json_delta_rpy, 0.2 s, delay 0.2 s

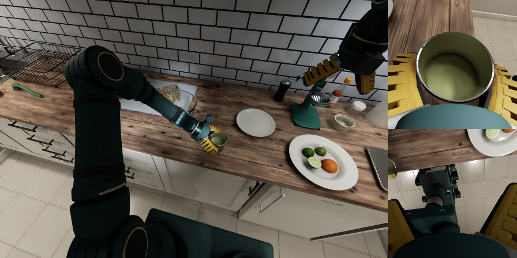R 509 -231 406, 0 0 -100, 0 -100 0, 87. L 490 23 87, -6 -87 -49, -100 7 0, 61. Camera 84 20 663, 61 16 -78, 26 -97 0

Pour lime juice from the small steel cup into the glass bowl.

{"left": {"position": {"x": 22.7, "y": 34.9, "z": 21.4}, "rotation": {"roll": 0.4, "pitch": 0.1, "yaw": 5.5}, "grip": 0.59}}
